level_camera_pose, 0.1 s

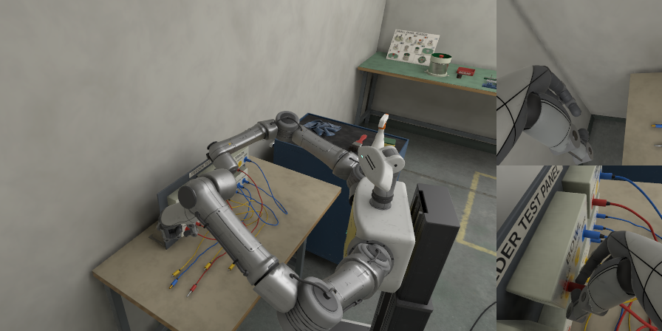R -152 972 1311, -60 80 8, 55 34 76, 0, tips 18 39 121, 19 61 122, 7 48 68, -11 46 60. L -182 709 743, -1 98 18, 100 0 5, 10, tips 17 -32 122, 18 -70 124, 7 -47 80, -11 -43 71. Base. Camera 1171, 0 54 84, 100 -1 0
R462743578440580508555534576000t500500500i500500500m500500500r500500500 L454677436499598518600500505010t500500500i500500500m500500500r500500500 B500500500

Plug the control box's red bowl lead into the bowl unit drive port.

Rt501509496i502491495 L454677436499598517600500505010r500500501
